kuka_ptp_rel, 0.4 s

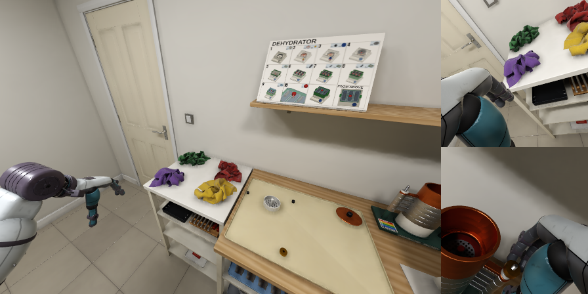R joints 67 62 -31 48 66 -62 -10, 748 -844 224, 4 -1 -100, 96 -26 4, 35, tips 22 32 153, 35 89 155, 9 85 155. L joints -9 46 43 131 53 -91 15, 419 552 211, 0 0 -100, -98 -18 0, 119, tips 21 14 152, 30 -130 154, 6 -130 154. Torso joints 555. Base. Camera 136 23 684, 86 22 -47, 25 -97 0

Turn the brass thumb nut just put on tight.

R: PTP_REL {A1 4.86, A2 -3.70, A3 -0.87, A4 -6.42, A5 -2.34, A6 0.14, A7 -2.92}
R: GRIP(31.1)
R: SET_index({index_x -0.7, index_y -1.2, index_z -0.4})
R: SET_middle({middle_x 0.0, middle_y 0.9, middle_z 0.0})
L: PTP_REL {A1 0.01, A2 0.00, A3 -0.04, A4 -0.20, A5 0.02, A6 0.10, A7 -0.12}
SET_base({forward -0.2, left 0.0, turn_left -0.09})
